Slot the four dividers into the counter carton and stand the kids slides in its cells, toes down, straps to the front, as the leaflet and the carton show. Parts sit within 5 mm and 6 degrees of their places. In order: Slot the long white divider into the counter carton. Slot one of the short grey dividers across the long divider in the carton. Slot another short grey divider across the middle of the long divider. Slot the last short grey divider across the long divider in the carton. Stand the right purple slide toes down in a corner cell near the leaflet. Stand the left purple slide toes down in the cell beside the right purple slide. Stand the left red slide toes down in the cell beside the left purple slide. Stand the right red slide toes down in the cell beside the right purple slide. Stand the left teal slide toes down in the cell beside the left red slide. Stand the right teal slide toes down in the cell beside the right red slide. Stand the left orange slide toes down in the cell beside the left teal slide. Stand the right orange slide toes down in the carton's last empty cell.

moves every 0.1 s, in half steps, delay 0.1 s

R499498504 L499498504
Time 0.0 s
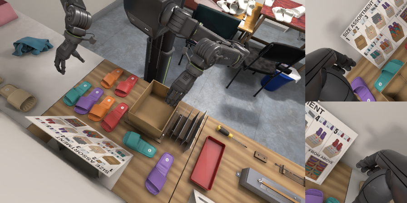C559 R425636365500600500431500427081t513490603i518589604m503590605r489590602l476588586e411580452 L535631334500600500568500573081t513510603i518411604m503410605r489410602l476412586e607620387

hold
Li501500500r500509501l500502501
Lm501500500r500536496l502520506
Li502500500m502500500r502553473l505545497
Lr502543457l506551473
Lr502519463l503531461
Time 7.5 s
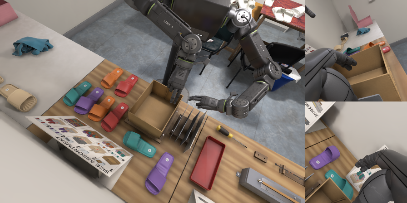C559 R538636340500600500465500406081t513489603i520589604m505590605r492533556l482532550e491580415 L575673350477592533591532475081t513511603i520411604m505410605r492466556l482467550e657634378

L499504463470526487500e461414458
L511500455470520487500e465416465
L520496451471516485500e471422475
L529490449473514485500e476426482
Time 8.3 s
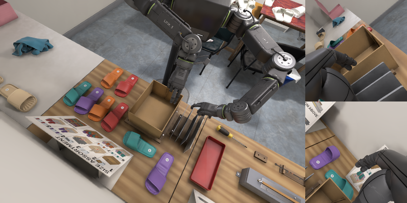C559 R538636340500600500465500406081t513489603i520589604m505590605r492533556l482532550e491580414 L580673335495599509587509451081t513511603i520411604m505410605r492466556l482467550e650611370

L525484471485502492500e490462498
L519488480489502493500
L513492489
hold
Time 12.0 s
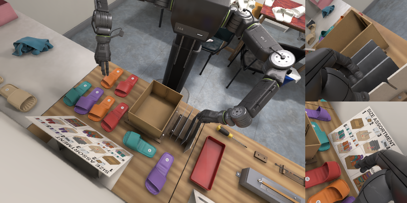C559 R458650381501600500497500400081t513492604i520586605m505587605r492533556l482533550e446601479 L584681330500600500586500449022t513478605i520443605m505444605r492466556l482467550e647612369

hold
hold
R501498502 L504498501
hold
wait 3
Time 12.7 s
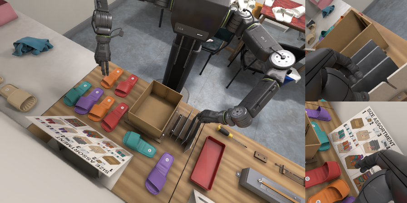C559 R458650381501600500497500400081t513492604i520586605m505587605r492533556l482533550e446601479 L585681330500600500586500449022t513478605i520443605m505444605r492466556l482467550e647612369

R503498503 L502518500
L502538500
L502552500
R501498502 L502554500
L501550502e481524495
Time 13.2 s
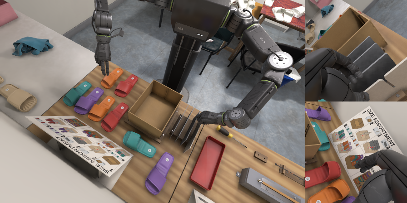C559 R458650381501600500497500400081t513492604i520586605m505587605r492533556l482533550e446601479 L585686329500600500586500449022t513478605i520443605m505444605r492466556l482467550e646615369

L501544502
L501530502
L501518502
L501506502
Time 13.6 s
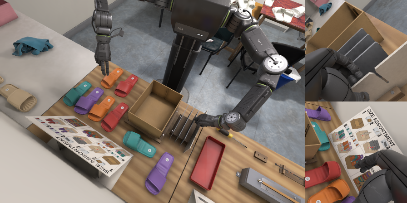C559 R458650381501600500497500400081t513492604i520586605m505587605r492533556l482533550e446601479 L585693329500600500586500449022t513478605i520443605m505444605r492466556l482467550e644618368

Lt500496499i500502500m500502500
Lt500494499i500504500m500504500
Lt500495500i500504500
Li500505500m500504500
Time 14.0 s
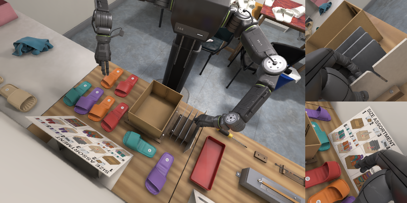C559 R458650381501600500497500400081t513492604i520586605m505587605r492533556l482533550e446601479 L585694329500600500586500449015t513474604i520446605m505447605r492466556l482467550e644618368

Lt500497500i500505500m500504500
Lt500496500i500505500m500504500
Lt500496500i500505500m500504500
Lt500496500i500505500m500504500
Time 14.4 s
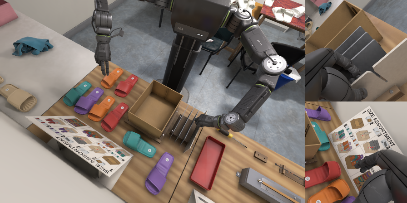C559 R458650381501600500497500400081t513492604i520586605m505587605r492533556l482533550e446601479 L585694329500600500586500449006t513470604i520452605m505451605r492466556l482467550e644618368

Lt500496500i500505500m500504500
Lt500496500i500504500m500504500
Lt500498499i499502499m501500500
Lt500493497i499504498m500502499r500500499l501500499
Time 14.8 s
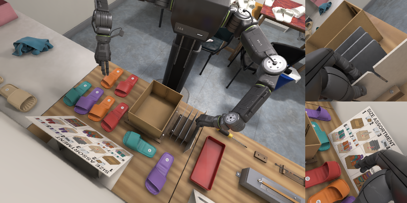C559 R458650381501600500497500400081t513492604i520586605m505587605r492533556l482533550e446601479 L585694329500600500586500449000t513468605i521455606m505455605r492466556l482467550e644618368

Lt501487495i498506497m499504497r500500497l501500498
Lt502485494i498508497m499506497
L501492502r500500497l501500498
L501464502l501500498
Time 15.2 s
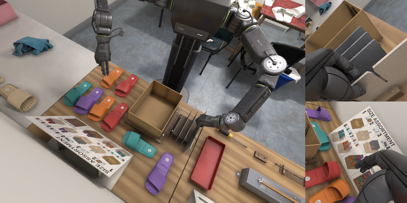C559 R458650381501600500497500400081t513492604i520586605m505587605r492533556l482533550e446601479 L585694329500600500586500449000t513467604i520456606m505455605r492466553l482467549e644618368

L501430502r500500498
Re501496496 L501392502r500500498l500500498e520444503
L501368502e519430505
L501352502r500500498l500500498
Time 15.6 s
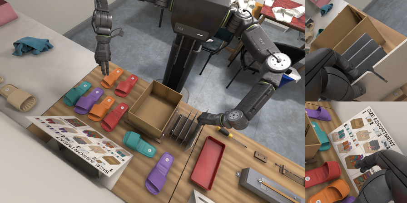C559 R458650381501600500497500400081t513492604i520586605m505587605r492533556l482533550e446601479 L585683329500600499586500449000t513466604i520456606m505455605r492467551l483467546e647611369

L499348504
L480358516r500499498l500499498
L456376530502500500500
L420414549e472456495
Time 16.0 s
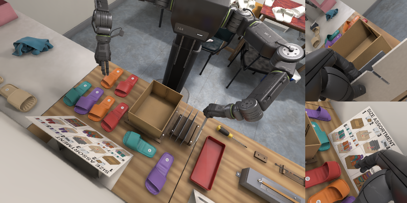C559 R458650381501600500497500400081t513492604i520586605m505587605r492533556l482533550e446600479 L583661330500600499586500449000t513466604i520456606m505455605r492466549l482466544e650601371

L394450563503502503500e455466489
L377476573m499506497r500499499l500499499e446476487
L370490580505500505500e440484485
L369494582e432490484
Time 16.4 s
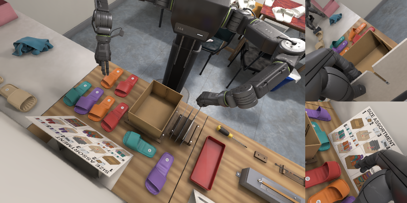C559 R458650381501600500497500400081t513492604i520586605m505587605r492533556l482533550e446601479 L567652339499600500586501449000t513466604i520456606m505455605r492465548l482466543e643596369

L369496582502500507500e422492483
L369498582502500507500r499499499e417492486
L370498580502500507500e410494489
L376502577502500507500e411496493
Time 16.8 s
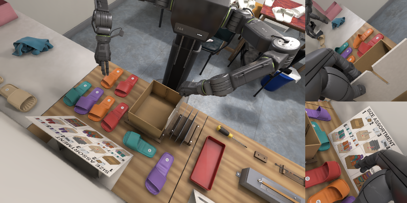C559 R458650381501600500497500400081t513492604i520586605m505587605r492533556l482533550e446600479 L547652351497600502586503449000t513466604i520456606m504455605r492464547l482465543e631594367

L390508572500500508500e418496497
L424520560493500511500e447502498
L458530545489500512500
L485528527
